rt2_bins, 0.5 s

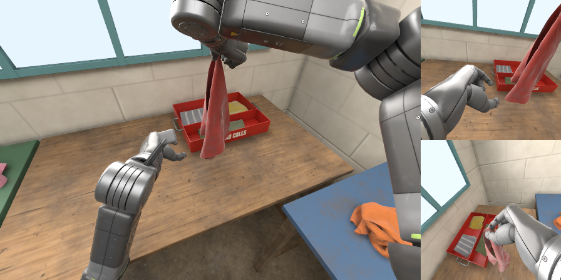R 565 -117 1240, 71 17 -68, 22 -98 -1, 0, tips 14 40 124, 16 54 126, 7 45 63, -10 43 56, -22 42 51. L 457 13 1029, 44 -58 -68, -87 -45 -18, 21, tips 15 -22 124, 15 -72 125, 6 -44 74, -10 -41 66, -22 -39 59. Base. Head -10 40. Camera 98 -15 1384, 72 -13 -68, -17 -99 1

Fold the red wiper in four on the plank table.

0 128 128 128 128 128 128 255 128 128 128 128 128 128 128 128 128 128 128 128 128 128 128 128 128 128 128 128 128 200 128 128 128 128 128 128 128 128 128 128 128 128 128 128 128 128 128 128 128 128
